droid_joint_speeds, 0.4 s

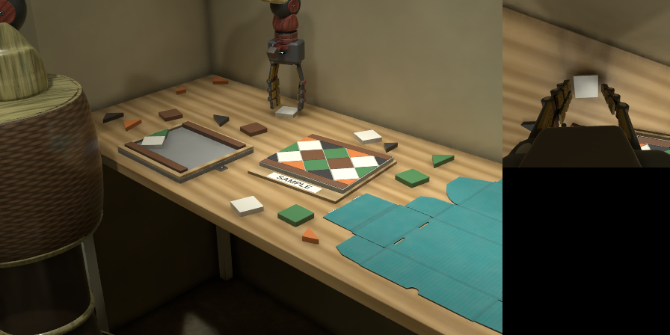R joints -1 53 23 58 0 47 -31, 772 19 38, 0 0 -100, 54 -84 0, 65. Torso joints 287. Base. Camera -207 -1513 709, 44 79 -43, 86 -50 -5

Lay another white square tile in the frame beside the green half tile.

[0.00, 0.03, 0.00, -0.02, 0.00, -0.01, 0.00, 0.65, 0.000, 0.000, 0.000, 0.000]
